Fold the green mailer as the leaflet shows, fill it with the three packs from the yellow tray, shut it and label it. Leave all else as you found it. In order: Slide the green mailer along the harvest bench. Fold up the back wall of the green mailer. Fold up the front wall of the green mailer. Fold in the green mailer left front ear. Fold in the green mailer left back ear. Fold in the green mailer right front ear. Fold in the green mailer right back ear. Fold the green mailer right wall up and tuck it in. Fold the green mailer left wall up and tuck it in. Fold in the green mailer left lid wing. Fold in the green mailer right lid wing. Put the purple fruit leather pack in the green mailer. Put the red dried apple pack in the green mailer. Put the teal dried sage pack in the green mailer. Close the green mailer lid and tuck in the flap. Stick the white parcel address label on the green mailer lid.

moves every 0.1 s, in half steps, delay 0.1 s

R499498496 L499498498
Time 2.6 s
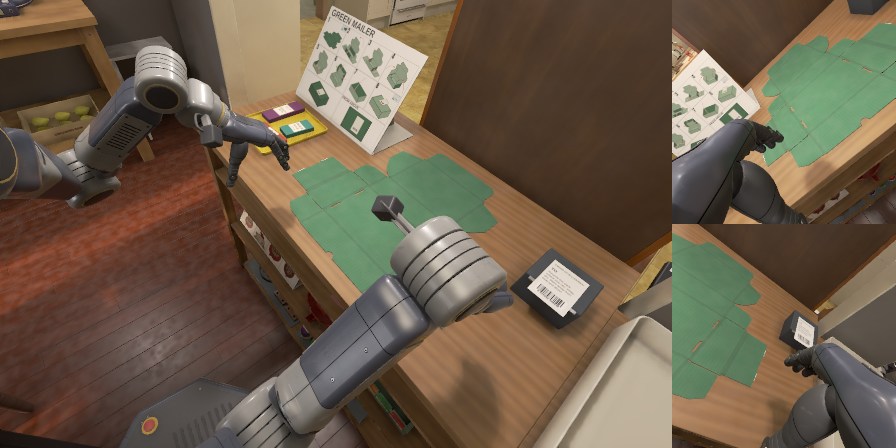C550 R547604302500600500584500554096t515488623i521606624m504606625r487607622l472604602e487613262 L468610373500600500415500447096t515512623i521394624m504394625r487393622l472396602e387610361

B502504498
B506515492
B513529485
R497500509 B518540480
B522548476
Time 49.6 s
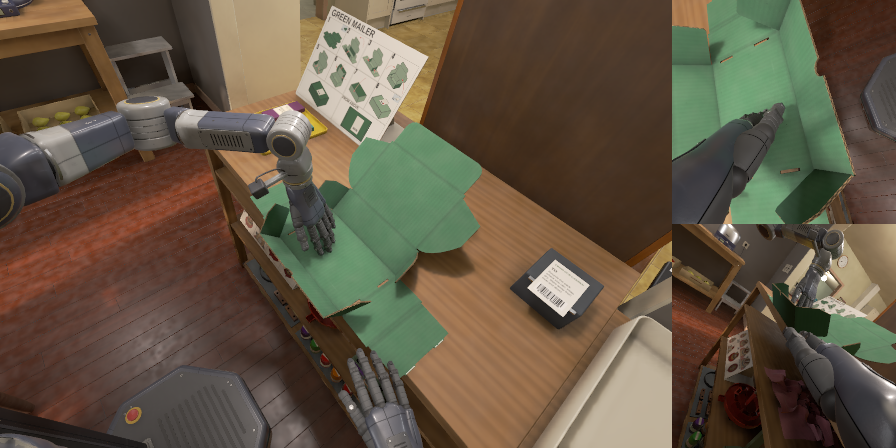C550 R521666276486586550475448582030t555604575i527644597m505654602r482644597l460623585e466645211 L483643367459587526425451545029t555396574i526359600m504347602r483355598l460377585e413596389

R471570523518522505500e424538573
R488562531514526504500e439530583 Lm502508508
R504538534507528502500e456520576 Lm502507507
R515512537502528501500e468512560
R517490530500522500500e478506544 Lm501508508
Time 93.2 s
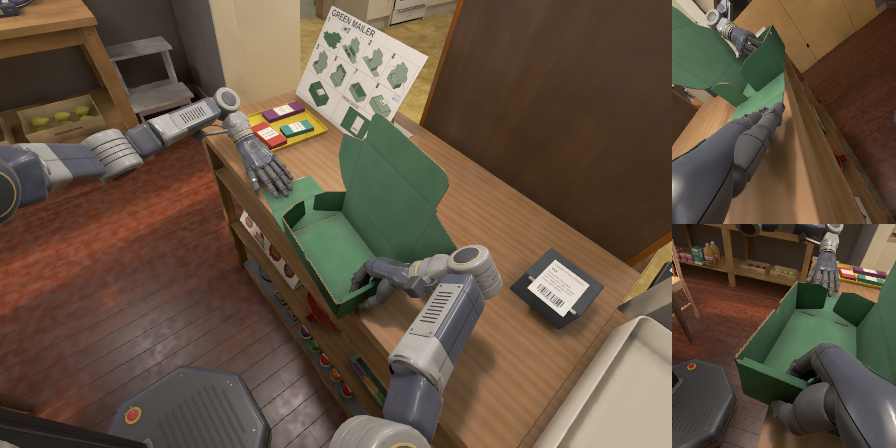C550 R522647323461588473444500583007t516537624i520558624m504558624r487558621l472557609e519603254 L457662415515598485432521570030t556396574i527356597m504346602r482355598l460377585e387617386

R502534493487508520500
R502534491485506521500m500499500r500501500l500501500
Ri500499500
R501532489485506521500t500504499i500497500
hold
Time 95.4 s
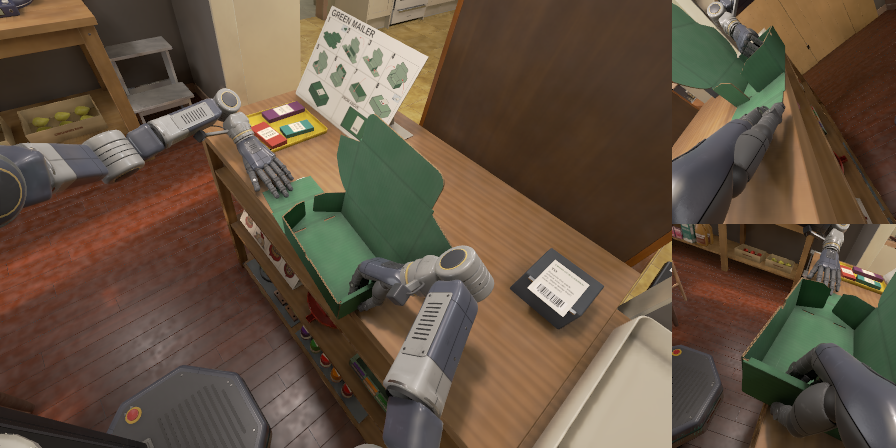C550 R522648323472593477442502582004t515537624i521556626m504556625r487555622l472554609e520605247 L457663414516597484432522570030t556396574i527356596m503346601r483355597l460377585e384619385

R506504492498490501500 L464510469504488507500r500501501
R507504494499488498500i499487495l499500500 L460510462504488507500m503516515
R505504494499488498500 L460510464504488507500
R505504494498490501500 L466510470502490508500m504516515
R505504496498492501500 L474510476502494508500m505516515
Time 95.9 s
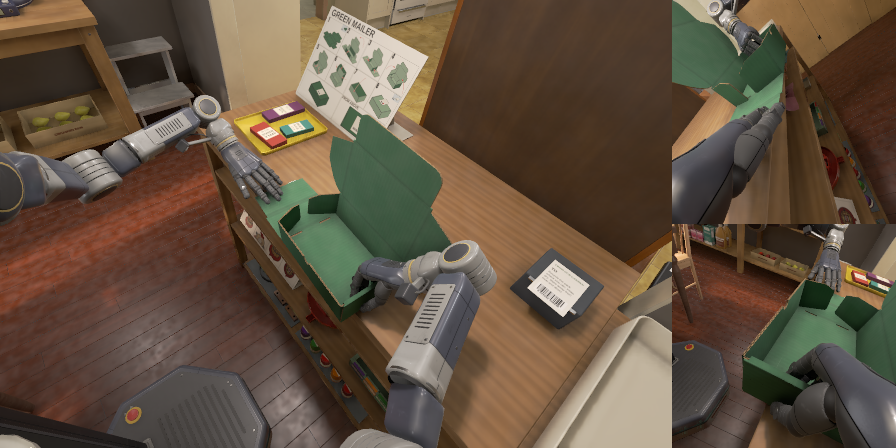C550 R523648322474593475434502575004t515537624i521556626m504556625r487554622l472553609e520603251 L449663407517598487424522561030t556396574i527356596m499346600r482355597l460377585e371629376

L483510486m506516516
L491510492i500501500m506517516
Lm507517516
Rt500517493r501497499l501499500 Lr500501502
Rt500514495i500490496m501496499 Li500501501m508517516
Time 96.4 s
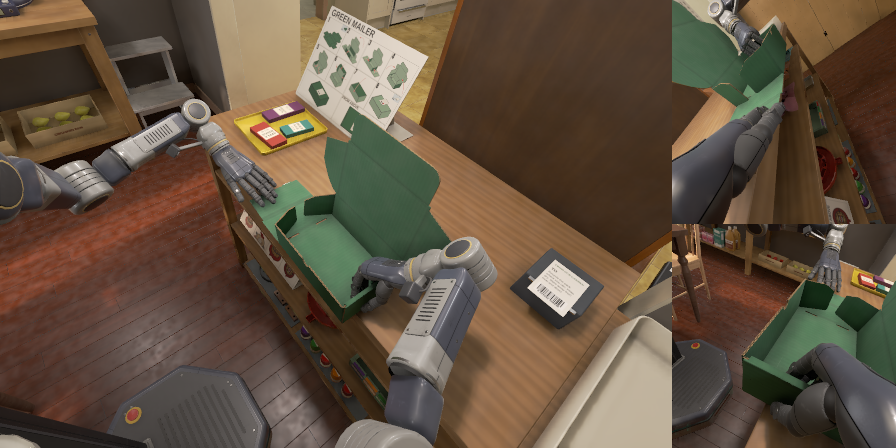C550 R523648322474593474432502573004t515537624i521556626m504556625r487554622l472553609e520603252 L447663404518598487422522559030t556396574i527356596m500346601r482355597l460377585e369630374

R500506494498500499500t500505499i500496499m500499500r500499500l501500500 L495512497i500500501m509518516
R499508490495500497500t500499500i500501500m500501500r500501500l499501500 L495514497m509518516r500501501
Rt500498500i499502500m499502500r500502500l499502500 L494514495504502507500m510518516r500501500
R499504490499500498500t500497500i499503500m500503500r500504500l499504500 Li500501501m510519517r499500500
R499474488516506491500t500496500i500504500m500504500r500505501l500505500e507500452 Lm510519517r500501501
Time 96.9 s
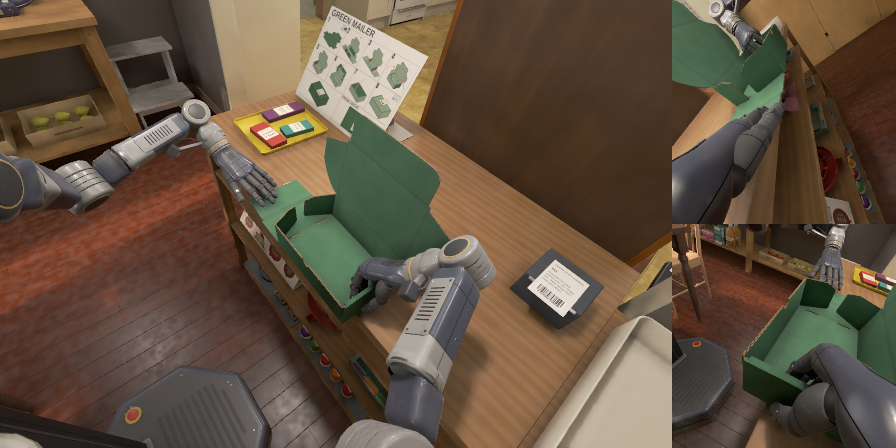C550 R523648322476593473432504573010t515534624i521559626m503559625r488556621l471555609e520603251 L447663405519597487422523558030t556396574i527356596m502346601r483354597l460377585e369631374

R497436488535512483500t500489500i500512499m500511499r500515501l500514500e505504413 Lm510519517r500502502
R491412492546516480500t500482500i500521498m500516499r500519500l500518501e497512405 Lm510520517r500500499
R486412502548516479500t500476500i500525499m500519500r500522500l499523501e489518422 Li499501501r500501501
R465442537533510486500t500483500i500516500m500518501r500514500l501520500e493514475
R444476577515506494500i500506500r500510500e501504533 Lm507519517
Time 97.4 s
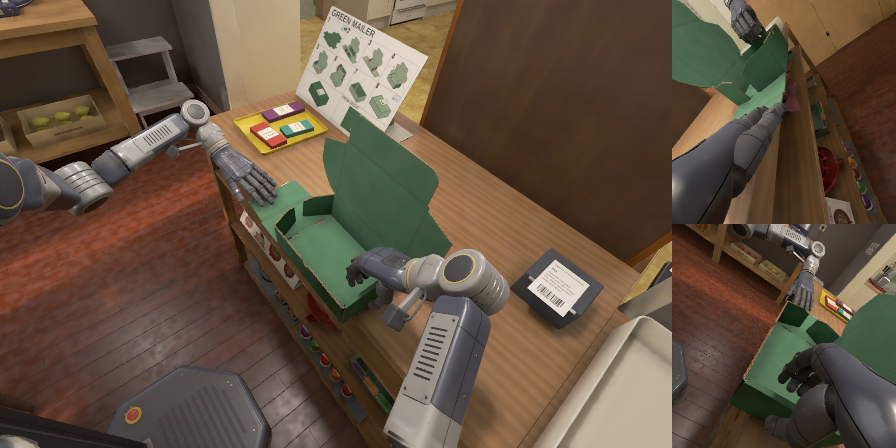C550 R521631323490599508441488579053t515513624i521584625m504578625r487580622l471580610e519605232 L447663404519597487422523558029t556396574i527357597m505347602r483355597l460377585e369631373

R431494598504502499500l502506499e505496565 L496514499
R430500600e504490576 Lr499500500
R429502598e499488582
R430500596e494488585 Lm504520517
R430502596e487488589
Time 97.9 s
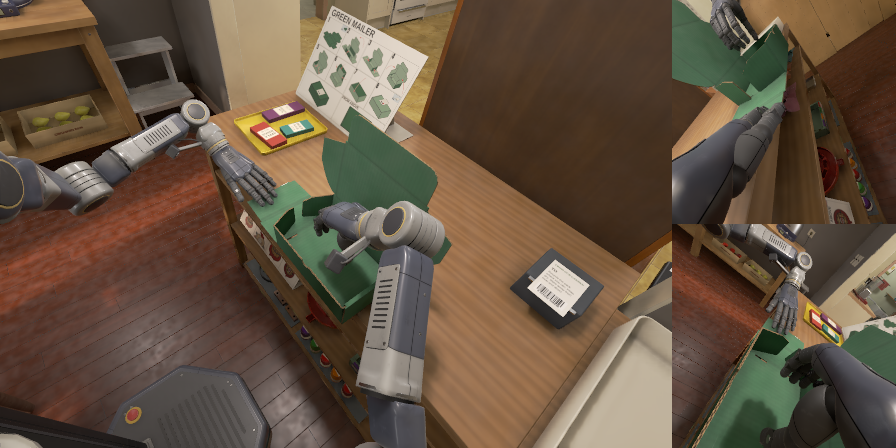C550 R501630352491599511441486580064t515507624i521586625m504587626r487587622l473589609e519603253 L447663405519597487422523558030t556396574i527357597m507346601r482355597l460377585e369630374

R430508596e481488589 Lm504520517
R434530588e473498579 Lm504520517
R444556573502500499500e467516564 Lm503520517
R466576541e472532533
R489582512e481540506 Lm503520517
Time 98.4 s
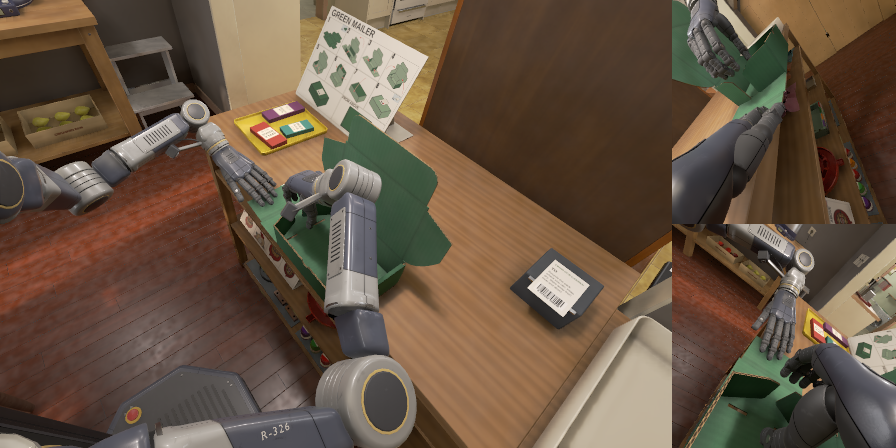C550 R486638372491599511441486580064t515507624i521586625m504587626r487587622l473589609e513604272 L447663405519597487422523559029t556396574i526357597m506346602r482355597l460377585e369630374

R507562489499500498500e491530490 Li501500500m502520518r501500500
R517534478497500497500e500514485
R521516473494500495500e508502483
R523514470491500492500 Li500500501
R526516467489500493500t500494500l499502499
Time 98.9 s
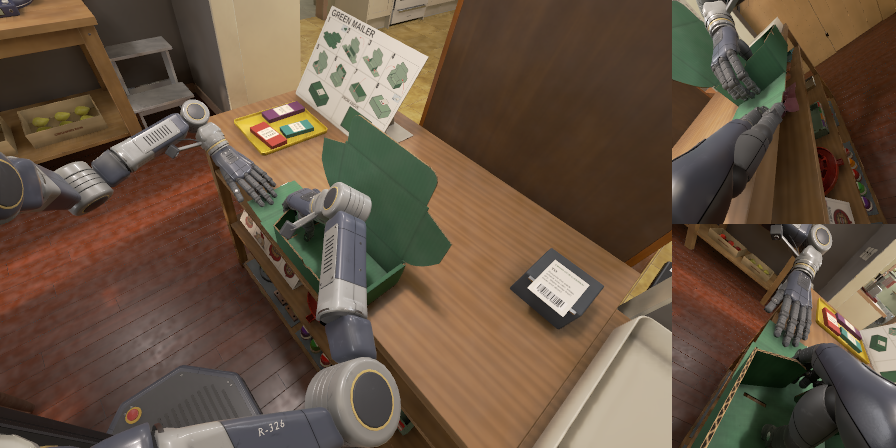C550 R488649369494599508441490580059t515513624i521586625m504587626r487587622l473589609e513607269 L446663404519597487422523559030t556396574i527356596m505346601r483355597l460377585e369631374

R528518467490500495500t499492500 Lm503521518
R527518465493500496500t499490501 Li500501500
R529520464492500494500t499488501
R529524464492500494500t499486501l499503499
R527526465493500496500t499483500i501500501 Lm503521518
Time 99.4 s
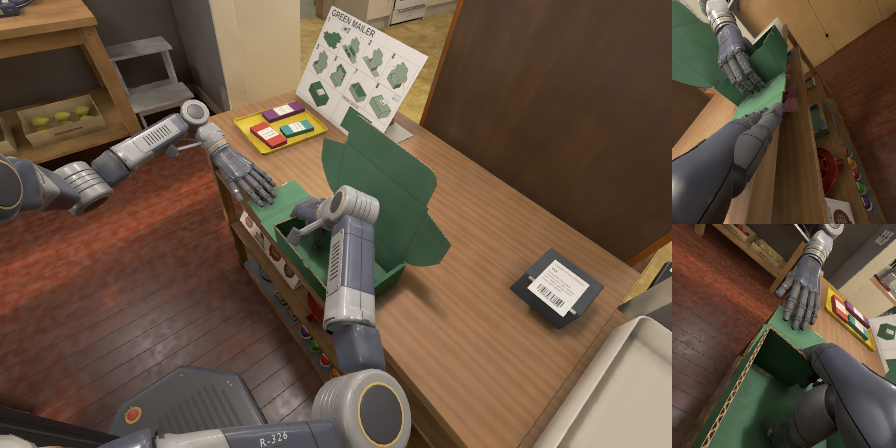C550 R494650362500600501441499580055t516517624i521586625m504587626r487587622l473588610e515606265 L446663404519597487423523559029t556396574i527357598m504347602r483355597l460377585e369631374

R523526472493500498500t499481500 Li500499498
Rt499484498m501494500
R511526486t500508500i500494500m500496500r500499500l500502499 Li500499498
Rt502531498i499485499m500490500l500501500 Li500499497
Rt503548493i499476498m500485500l500499500 Li500499497
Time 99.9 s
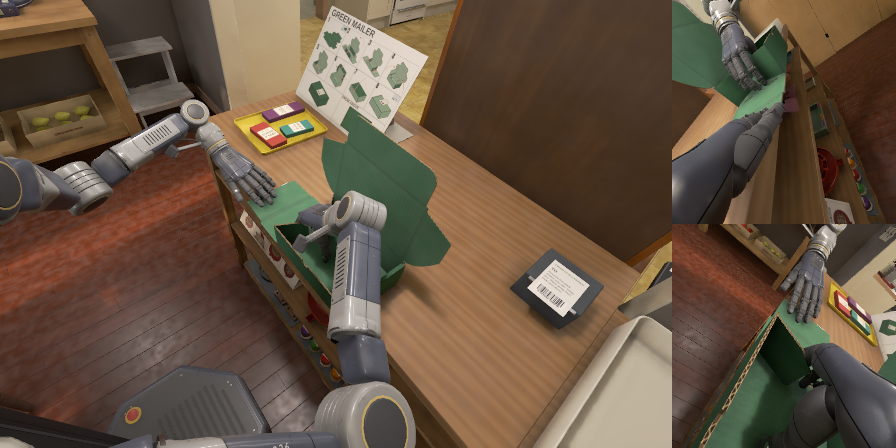C550 R497650359500600501440499580080t514499624i521591625m504597625r487586622l473588609e515606263 L446663404519597487423523559029t556396574i527357598m504347602r483355597l460377585e369631374

Rt504550490i499474498m500482500 Li500499497
Rt503534492i500484499m500483500 Li501498496
Rt498473505i501505501r500496500l500497500 Li501498495m503521517
Rt497460508i501514501m501490501r500501500l500501500 Li501497494
Rt498466505i501516500m500488500l500501500 Li500498495
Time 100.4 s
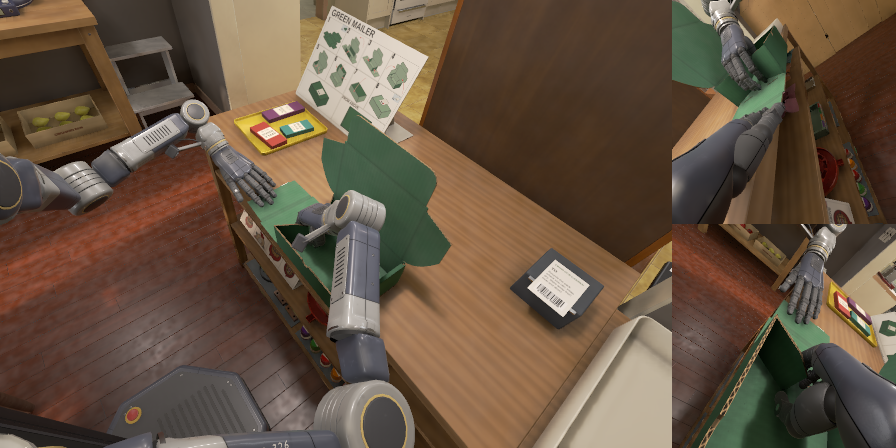C550 R496650359499600501440499580039t516531623i521576625m504595625r487584622l473586609e515607263 L446663404519597487423523559030t556396574i527356596m504346601r483355597l460377585e369631374

Rt499478501i500515500m500485500 Li500501501m503521518
Rt499480500i500509499m500483499l500501500 Li499502504m503521518
Rt500480500m501482499
Rt500482500i500501500m501481499
Rt500486499i500498500m501479499l499500500
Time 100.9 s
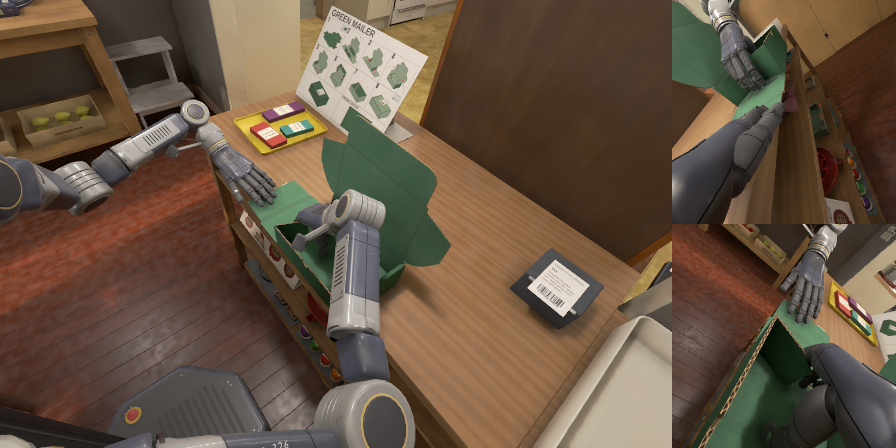C550 R496650359500600501440500580071t515508624i521593625m504594625r487587622l473590609e515606263 L446663404519597487423523559030t556396574i527356596m504346601r483355597l460377585e369631374

R510524485t500490499i500496500m500478498
R508516483493500498500t500497499i500496500m500477498e503494497 Lm503522519
R505512482t500507501i500496501m500475498
Rt500510501i500496501m501474498l500500499
R506514486493500496500t500509501m501473497 Li500501501
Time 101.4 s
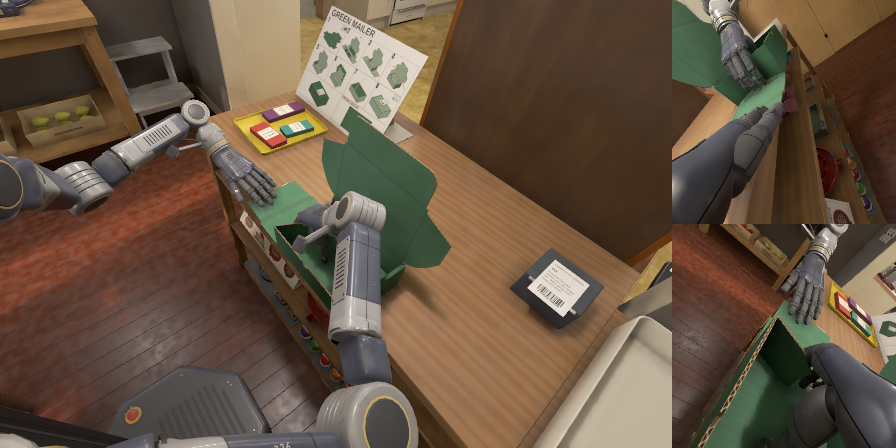C550 R496650359500600501440499580075t515500624i521588625m503593625r487587622l472588610e516606262 L447663404519597487423523559030t556396574i527356596m505346601r483355597l460377585e369630374

R509522487t500506500i500498500m501472496 Lm502523520r499501501
R509528487t500504500i500498500m502472496l499506498
R510532485t500505500m502471495l499507497
R510536485m502470495l498507497 L496504499m502523520
Rt499506501l499502498 L494478495502500508500i501501501
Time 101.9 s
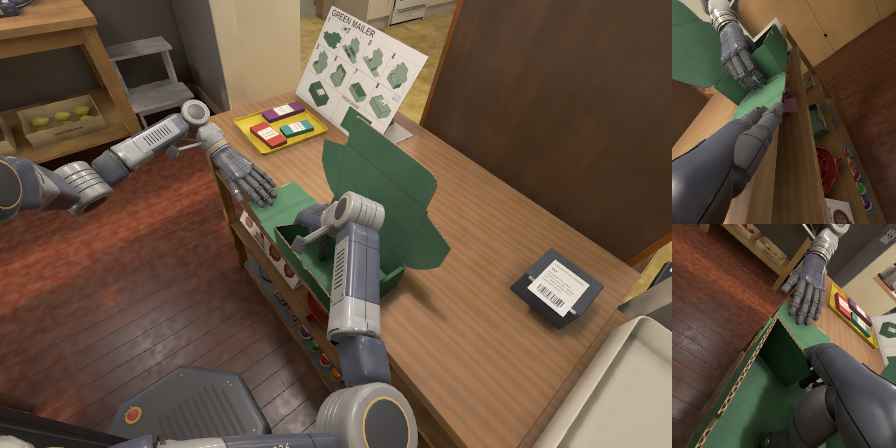C550 R496650359500600502440499580070t516504624i521586626m504592625r487587622l473588609e516606263 L447663404519597487423523559030t556396574i526356596m505346601r482355597l460377585e369630374

Rt499507501m501469495l499502498 L487466479499498502500i500500501e482500495
Rt499509501i499500500m501469494l499503498 L477492438490494488500m501520514e465538444
Rm501469494l499504497 L467524401483490478500m501511507
Rt498511500m501469493l498505497 L465540387479490473500i500501500m501507504
Rt498512500i499502500l498508496 L470548392481488472500m503503502
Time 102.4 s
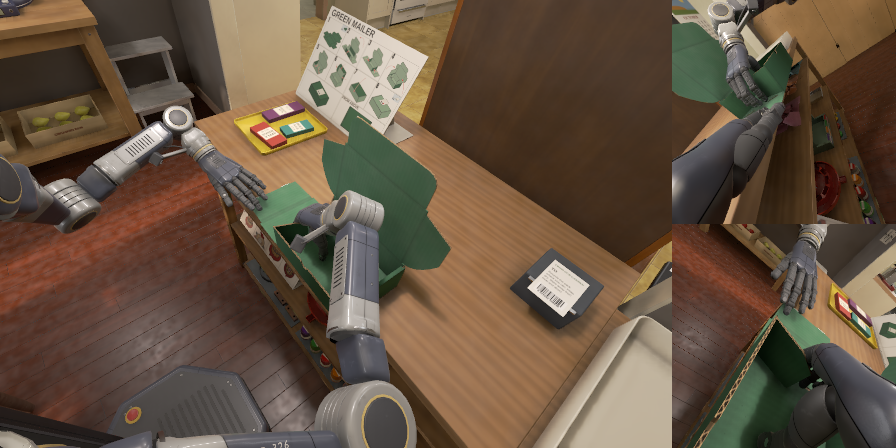C550 R496650359500600502440499580069t516503624i521584625m504590625r487587622l473589609e516606263 L440662390532592479423538551020t556396574i527357597m504364618r482356598l460377585e363643353

Rt498513500l498506497 L488554418484482475500i500499499m500490493
Rt499512500i499504500l499504498 L506558444487480479500i500499499m499483487
Rt499512500i500505500 L519562467490476482500m498485488e574524405
Ri500506500l500500501 L529556485492472488500m499491491e572512426
Ri500507500l500499501 L539532499496472495500m500493493e552504449
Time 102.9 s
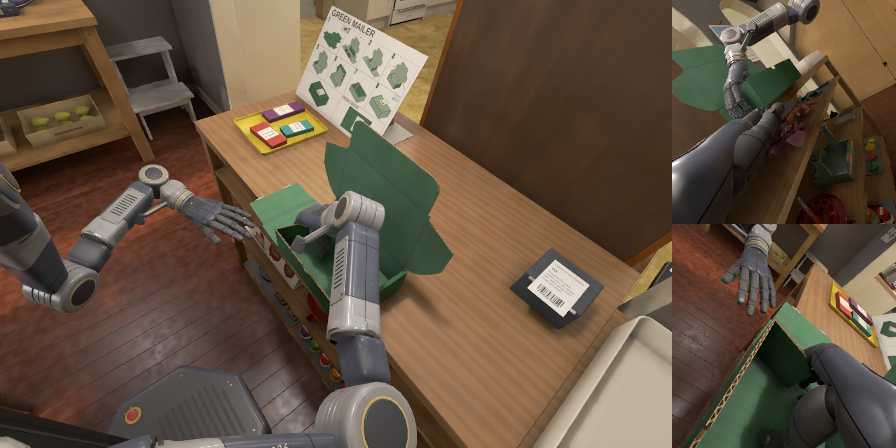C550 R496650359501600501440500580061t515508624i521582625m504585625r487587622l471597605e516606263 L441677373556580477426560530027t556396574i527357597m505352608r482356598l460377585e379653321

Ri500508500l500498502 L540506509500474500500
Ri500509500m501475494l501496502 L532486509501478502500
Ri500510500 L523472508501486502500m500500499
Rt499506500i500511500m501476494 L512460507501498504500m500500499
Rt499505500l500498501 L506454507502506508500m500500499
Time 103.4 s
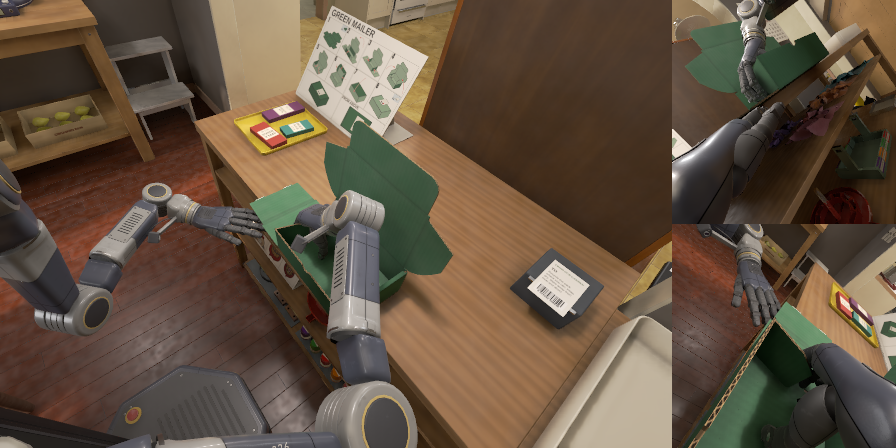C550 R497650358501600500440500580047t515514624i521586625m505566621r487587622l472593607e516606263 L450674375559580487422560516029t556396574i527357597m505348603r482356598l460377585e384653316

Ri500508500m500498499l500498501 L505452509503512512500
Rt499497501m500505502l500497501 L506452513505516515500m499499499
Rt499495501i500505500m499509503l501496502 L505452515507518523500m499499499
Rt499493501i500504500m499511503l501496502 L506452513508520527500
Rt499491501m499513503l501496501 L511452509510520526500m499498498
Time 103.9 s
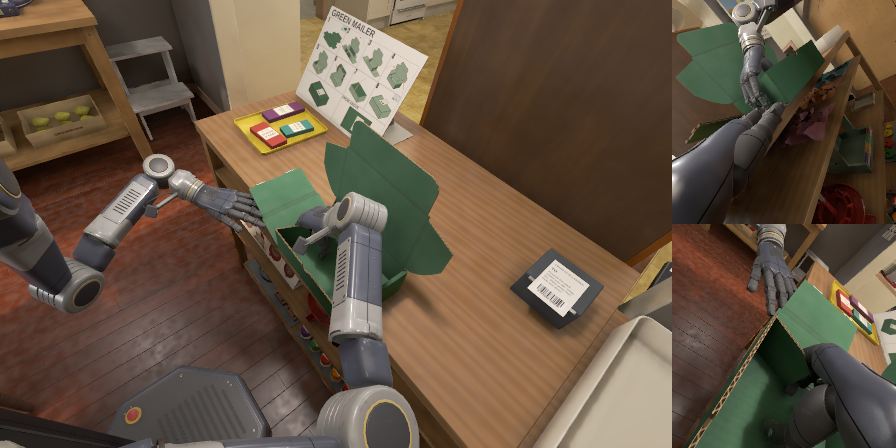C550 R497650357501600500440500580047t515516624i521588625m504568622r487587622l472590609e516606262 L450663378543589485416546530028t556396574i527358598m504349604r482356598l460377585e371651337

Rt499490500m500517503l501498501 L516452506512520526500
Rt499489501m500517503l501496501 L523454501512520526500i499498497m500497497
Rt499489500m500509501l501497500 L528458496512520526500i499497497m500497497
Rt499488500i499506501m500506501l500499500 L534462488513518523500
Rt499487500m500506501l499502499 L533470486512512519500m501497497
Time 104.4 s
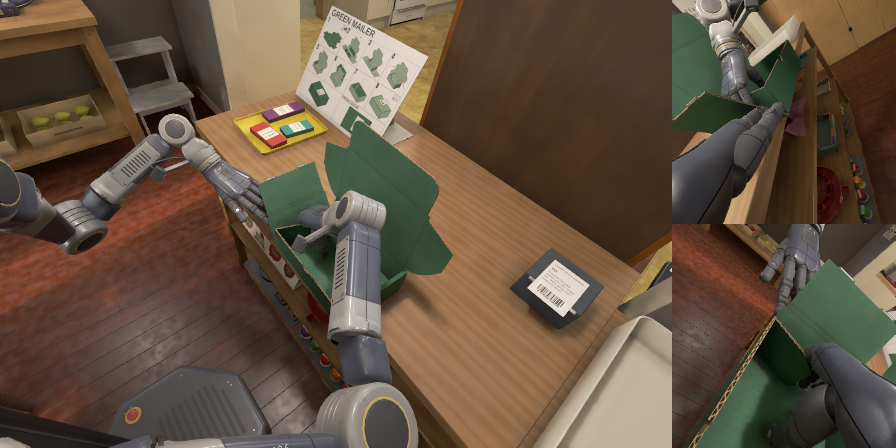C550 R497650358501600500440500580060t514509625i521587625m504583625r487587622l474583611e516606262 L454650378515599491416517552028t556396574i527357598m503348604r482356598l460377585e371639364

Rt499490499m500507501l498506498 L522484489505506511500i499498497
Rm500507501l498506498 L507502494500502500500i501495494m502494492
Rt500494499l499506499 L488520501492494488500m503491489
Rt501496500m500508500 L475534507487488479500i502495494m504493491
Rt501499500i499503499 L469540509486484475500i502496495m503495493
